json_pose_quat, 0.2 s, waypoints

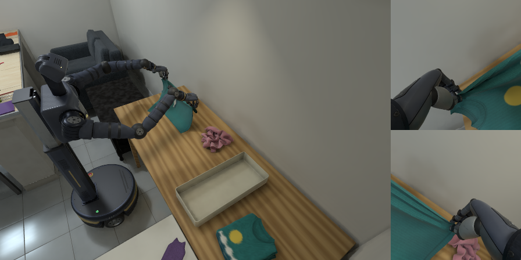R 795 -169 997, 25 2 -97, 96 8 25, 0, tips 16 38 124, 22 52 126, 2 49 125, -12 47 122, -28 49 109. L 759 254 996, 25 3 -97, -96 -9 -25, 0, tips 15 -37 125, 22 -52 126, 3 -51 125, -12 -47 122, -28 -48 109. Base. Camera 265 -1228 1896, 33 64 -69, 89 -46 0
{"right": {"position": [0.795, -0.169, 0.997], "rotation": [0.086, 0.670, 0.731, 0.095], "gripper": 0.000, "thumb": [0.016, 0.038, 0.124], "index": [0.022, 0.052, 0.126], "middle": [0.002, 0.049, 0.125], "ring": [-0.012, 0.047, 0.122], "little": [-0.028, 0.049, 0.109]}, "left": {"position": [0.759, 0.254, 0.996], "rotation": [0.094, -0.733, 0.669, -0.082], "gripper": 0.000, "thumb": [0.015, -0.037, 0.125], "index": [0.022, -0.052, 0.126], "middle": [0.003, -0.051, 0.125], "ring": [-0.012, -0.047, 0.122], "little": [-0.028, -0.048, 0.109]}, "base": [0.000, 0.000, 0.000]}

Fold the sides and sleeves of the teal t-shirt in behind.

{"right": {"position": [0.795, -0.170, 0.996], "rotation": [0.086, 0.670, 0.731, 0.094], "thumb": [0.021, 0.077, 0.102], "index": [0.018, 0.027, 0.114], "middle": [0.006, 0.038, 0.119], "little": [-0.028, 0.048, 0.109]}, "left": {"rotation": [0.097, -0.732, 0.669, -0.083], "thumb": [0.021, -0.077, 0.102], "index": [0.018, -0.028, 0.114], "middle": [0.005, -0.040, 0.119]}}
